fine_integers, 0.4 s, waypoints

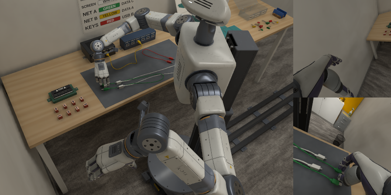R 489 -233 44, 0 1 -100, -22 97 2, 11, tips 15 34 124, 23 59 125, 6 60 125, -10 40 66, -21 39 60. L 396 484 428, 0 0 -100, -100 0 0, 96, tips 15 12 123, 21 -106 124, 4 -106 125, -13 -107 122, -28 -104 102. Base. Camera 344 806 1097, -7 -66 -75, -100 5 4
48865,-23328,4446,3532,-31200,-237,1097,1462,3359,12411,2332,5937,12542,636,5975,12544,-991,4029,6595,-2141,3916,5967,39631,48382,42840,22204,-22223,9,9600,1503,1197,12309,2111,-10565,12424,396,-10619,12530,-1256,-10692,12154,-2814,-10437,10222,0,0,0

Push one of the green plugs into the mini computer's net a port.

49384,-24873,2587,4089,-31088,-895,1082,1450,3368,12410,2301,5927,12467,635,5989,12466,-996,4029,6598,-2118,3917,5978,39651,48284,42895,22206,-22224,-7,9600,1502,1197,12309,2112,-10564,12424,396,-10618,12530,-1257,-10691,12154,-2815,-10437,10222,-23,-10,-3
